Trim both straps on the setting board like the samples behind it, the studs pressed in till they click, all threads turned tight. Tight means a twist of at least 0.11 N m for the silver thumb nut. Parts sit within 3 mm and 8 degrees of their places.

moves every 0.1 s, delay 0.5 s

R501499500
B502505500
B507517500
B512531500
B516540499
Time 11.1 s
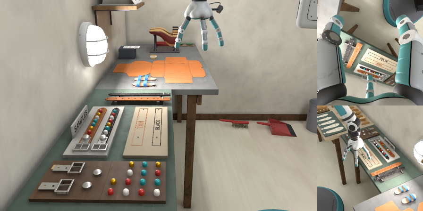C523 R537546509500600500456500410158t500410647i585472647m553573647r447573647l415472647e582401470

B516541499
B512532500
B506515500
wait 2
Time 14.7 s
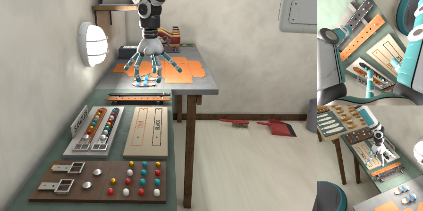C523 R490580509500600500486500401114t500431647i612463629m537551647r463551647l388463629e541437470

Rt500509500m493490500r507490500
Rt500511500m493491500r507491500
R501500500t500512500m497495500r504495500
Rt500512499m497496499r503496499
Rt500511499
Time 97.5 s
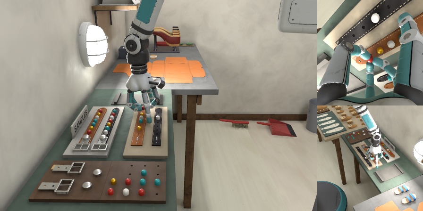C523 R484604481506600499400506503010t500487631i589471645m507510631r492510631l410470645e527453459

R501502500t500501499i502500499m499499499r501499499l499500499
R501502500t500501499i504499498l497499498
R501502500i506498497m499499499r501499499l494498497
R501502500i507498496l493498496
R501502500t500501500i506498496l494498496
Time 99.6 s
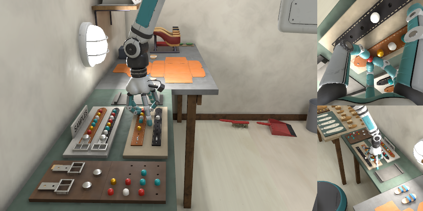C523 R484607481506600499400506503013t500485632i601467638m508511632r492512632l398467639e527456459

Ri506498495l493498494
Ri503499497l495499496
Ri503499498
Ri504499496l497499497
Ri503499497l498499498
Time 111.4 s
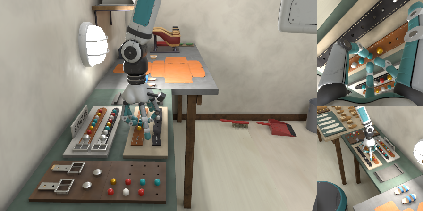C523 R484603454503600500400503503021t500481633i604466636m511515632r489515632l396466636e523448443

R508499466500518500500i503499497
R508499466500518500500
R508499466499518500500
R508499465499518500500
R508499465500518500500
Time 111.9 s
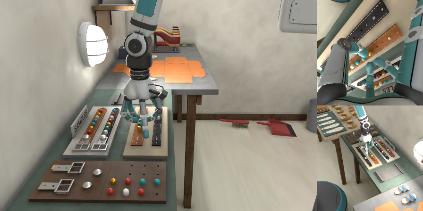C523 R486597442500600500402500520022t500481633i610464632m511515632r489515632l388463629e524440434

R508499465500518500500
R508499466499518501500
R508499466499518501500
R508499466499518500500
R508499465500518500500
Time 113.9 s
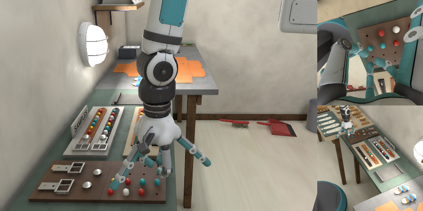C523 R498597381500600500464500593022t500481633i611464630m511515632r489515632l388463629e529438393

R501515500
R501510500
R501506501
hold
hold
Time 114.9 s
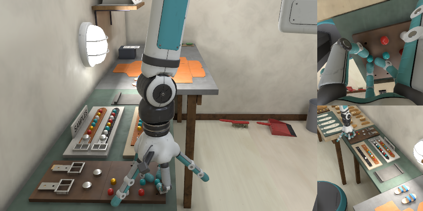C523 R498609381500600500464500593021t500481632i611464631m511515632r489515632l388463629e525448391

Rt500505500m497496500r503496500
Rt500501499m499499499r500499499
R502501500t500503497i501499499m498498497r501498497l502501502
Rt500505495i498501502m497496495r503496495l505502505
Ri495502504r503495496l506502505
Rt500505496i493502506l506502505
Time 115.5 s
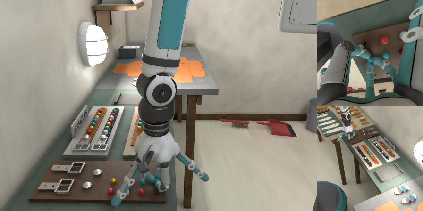C523 R498608381500600500464500593010t500487633i610464632m508510633r492511633l388463629e525448392

R502496501i493502505l506502505
R501491501i494502505l506502505
R501485502i495502504l506502505
R501481505i495502504
R501481511500498500500i498501502
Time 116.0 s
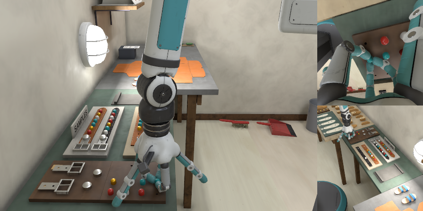C523 R498609381500600500464500593009t500488632i607465634m508510632r492511632l392465634e525448391

R501483518500496500500
R502489526500493500500
R502494533500489500500
R502497541500485500500
R502499548500482500500
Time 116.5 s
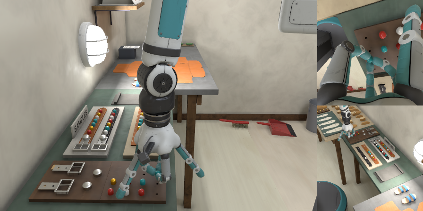C523 R498603383500600500464500593009t500488632i599468641m508510632r492511632l400468640e526443393

R502499552501481500500
R503499553501481500500
R502499552500481500500
R502499552500480500500
R502499553501480501500
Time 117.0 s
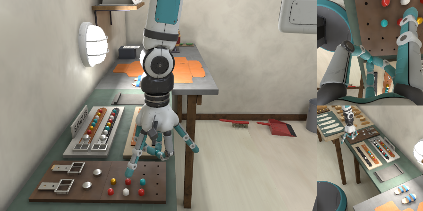C523 R498599403500600499443501582009t500488632i597469642m508510632r492511632l400468640e525437408

R503500553501481501500
R503500552501481500500
R502499552501480500500
R502499552500480499500
R502499552500481498500
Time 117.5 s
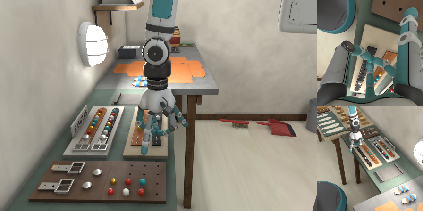C523 R499599431500600500418500557009t500488632i597469642m508510632r492511632l400468640e524437429

R502499552500481498500
R502499550500482498500
R502503543500487498500
R502506534501493498500
R501510521501497498500
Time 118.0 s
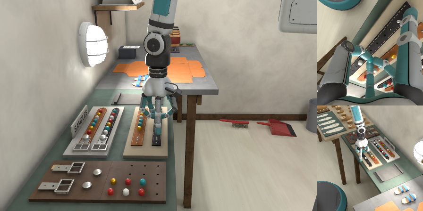C523 R499599456501600499404501527009t500488632i597469642m508510632r492511632l400468640e527438445

R501512510
R501509503500500499500
hold
hold
hold
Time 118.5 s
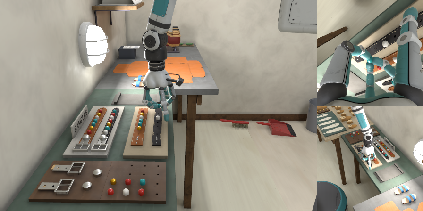C523 R499601479505600499400505504009t500488632i597469642m508510632r492511632l400468640e531443460

R501500500t500504498i502499498m497498498r503497498
R500501499t500503498m498498499r502498498
R500502499t500502499i503499498r502498499l499500499
R501502500i505498496m499499500l498499499
R501502500t500502499i507498495l497499498
R501502500i507498495r501498499
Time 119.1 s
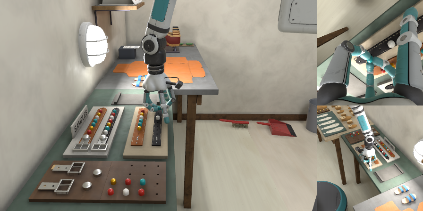C523 R499604481506600499400506503009t500488632i597469642m508510632r492511632l400468640e531447462

R501502500t500501499i507498495l497499498
R501501501i507498495l497499497
R501501501i505498496l496499497
R501502500i504498496
hold
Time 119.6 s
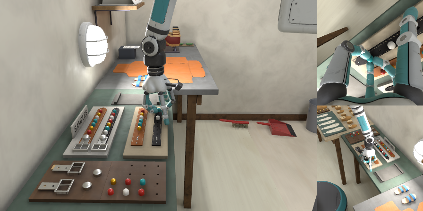C523 R499606480506600499400506503011t500487632i598468641m508511633r492511633l398467639e530449462

Ri503499497m499499499l497499497
hold
Rr501499499
hold
Ri505498496
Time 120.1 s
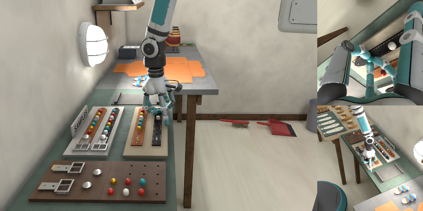C523 R499607480506600500400506503011t500487633i603466638m508510633r492511633l395466637e530450462

Rt500501500i503499498l497499498
Rt500499500i500500501m500499500r500499500l499500499
Rm500501500r500501500
Rm501501500r499501500
Rt500499500m501502500r499502500
Rt500498500m501502500
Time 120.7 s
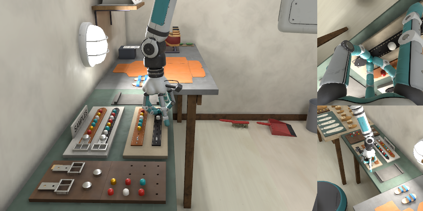C523 R499607480506600500400506503011t500487633i602467638m508510633r492511632l397467638e530450462

Rt500495500m503504500r497504500
Rr498503500
Rt500498499
hold
hold
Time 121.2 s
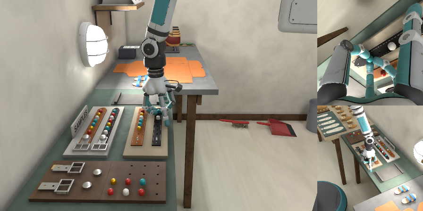C523 R499607480506600499400506503013t500485633i601467639m508511633r491512632l401468640e530450462

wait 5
R501496500500500501500
R501492500500500502500
R501488500500500503500i505498496l494498495
R501485499500500503500i508497493l489496492
R501484494500500502500
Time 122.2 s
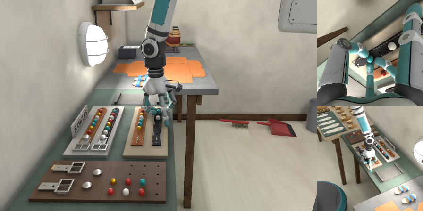C523 R499607480506600500400506503021t500481632i601467639m511515632r489515632l401468640e530450462

R500484487500502502500t500500501i507498494l492497494
R499488478501505502500i507498494
R498493470500508502500l496499496
R496496462500511501500i506498494l495498496
R496498455500515500500i504499496
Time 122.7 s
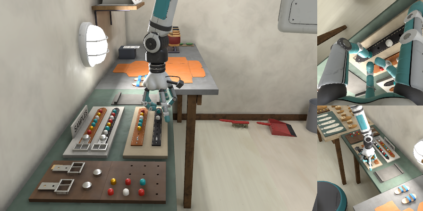C523 R499602480502600500400502503022t500481632i604466637m511515632r489515632l397467638e531445462

R495499450500517500500
R495499449499518500500i504499496
R496499449499519500500l499500499
R496499449499519500500
R496499449499518500500
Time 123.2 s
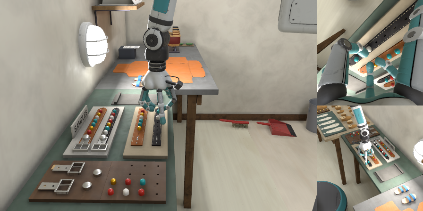C523 R498597464500600500402500518022t500481633i610464632m511515632r489515632l388464630e530439453

R495499449499518501500
R495499449500518501500
R496499449499519500500
R496500449499519500500
R495499450499518500500
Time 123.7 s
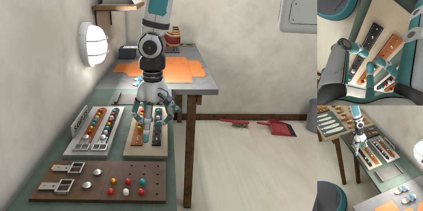C523 R495597436500600500413500550022t500481633i610464631m511515632r489515632l389464631e525437434

R495499449499518500500
R496499449499518500500
R496499452500514500500
R496498458500509500500
R498499470499505501500
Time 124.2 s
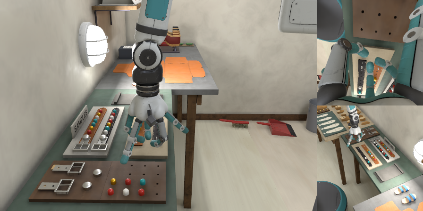C523 R492598409500600501435500576022t500481633i611464631m511515632r489515632l389464631e524438414

R500499487
R501499498
hold
hold
R501511500
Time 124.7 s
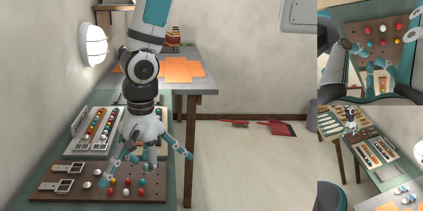C523 R489597383500600501456499590022t500481633i611464631m511515632r489515632l389464631e526440396

R501521501
R501522501
R501517501
R501512500
R501509500
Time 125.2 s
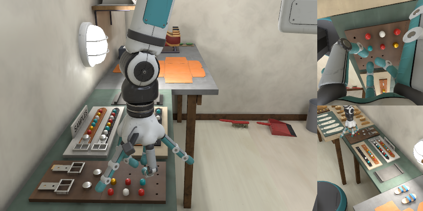C523 R489598381499600500457500590022t500481633i611464631m511515632r489515632l389464631e527440394

hold
hold
hold
R502500501t500501500i502499498m499499500r501499500
Rt500505500m497496500r503496500
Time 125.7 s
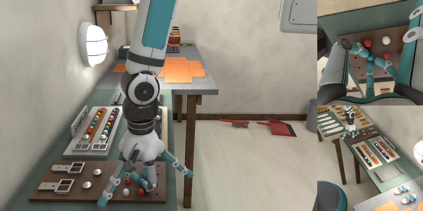C523 R489608382500600500457500590022t500481633i611464631m511515632r489515632l389464631e524449394

hold
Rt500504500m497496500
Rt500504500m497496500r503496500
Rt500499500m499498500r501498500
Rt500501499m499499499r501499499l499500499
Rt500504497i499501501m498498497r502498497l502500501
Rt500506495i495502504m497497496r502497496l505501504
R501496500t500506496i493502506l507502505
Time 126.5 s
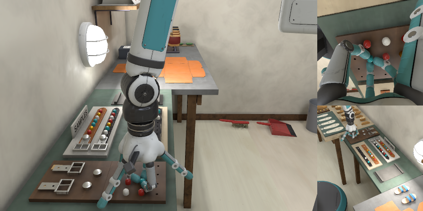C523 R489609382499600500457500590013t500486632i611464631m509512632r492512632l389464631e524450393

R501491501i494502505r502496498l505502504
R501486502500499500500i496501503l503501502
R502482504500498500500m498496498r503496498l501500500
R502481509500496500500
R503483515500494500500
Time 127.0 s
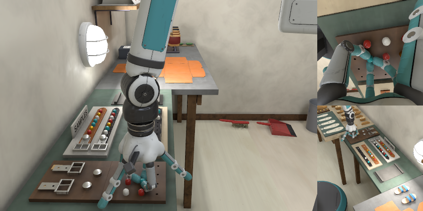C523 R489609382499600500457500590010t500487632i608465633m508510632r492511631l393465634e524451393

R505488523500490500500
R505493529500486500500i499501501m497496497l496499497
R506497533500483500500
R506498535501482500500
R506499536501482500500
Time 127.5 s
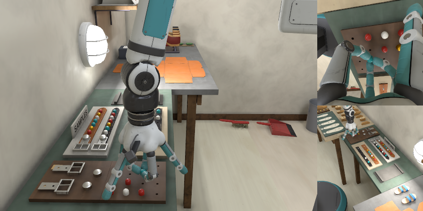C523 R490602383500600500454500589010t500488631i601467639m508510632r492511632l404468642e525444395

R507499537500481500500
R507499537500481500500
R507499537501481500500
R506499536501482500500
R506499536500482500500
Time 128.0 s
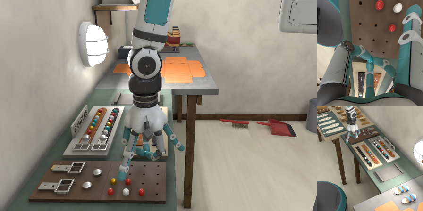C523 R492599399500600500432500574010t500488631i600468640m508510632r492511632l405469643e524439405

R507499536500482499500
R507499537500481499500
R506500537500481498500
R506500536500482498500
R505503533500486498500
